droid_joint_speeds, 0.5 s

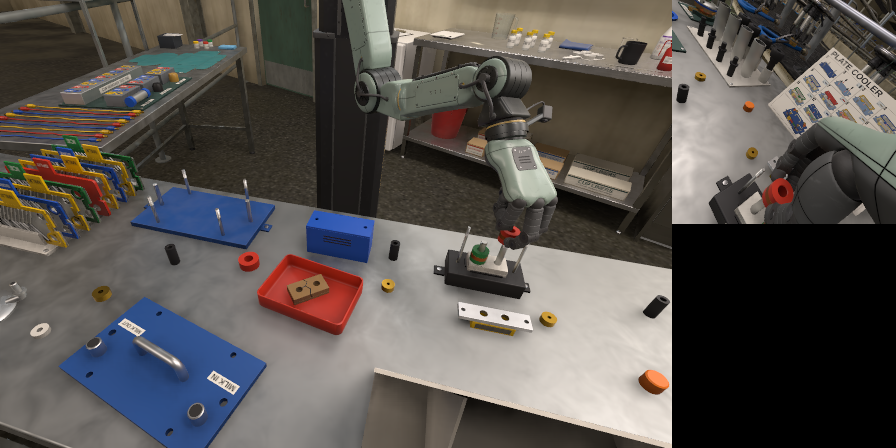R joints -43 19 96 -12 -78 20, 544 407 132, 0 2 -100, 92 38 1, 23, tips 20 31 149, 31 74 150, 8 73 150, -13 51 69. Torso joints 715. Camera 1079 192 518, -77 -16 -62, -21 98 2

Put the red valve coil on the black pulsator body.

[0.02, -0.04, -0.04, 0.05, 0.10, 0.02, 0.93, 0.000, 0.000, 0.000, 0.000, 0.000, 0.000, 0.000, 0.000, 0.000, 0.000, -0.001, 0.003, 0.000]
